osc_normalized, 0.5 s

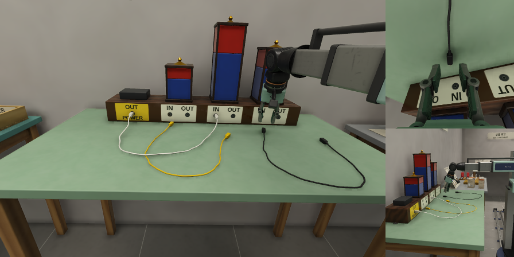R 121 -706 67, -8 -28 -96, 96 -30 0, 34. Camera 430 -9 310, -3 -92 -39, -100 2 3

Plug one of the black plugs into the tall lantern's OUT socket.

[-0.021, -0.065, -0.236, 0.000, 0.000, 0.000, 0.29]
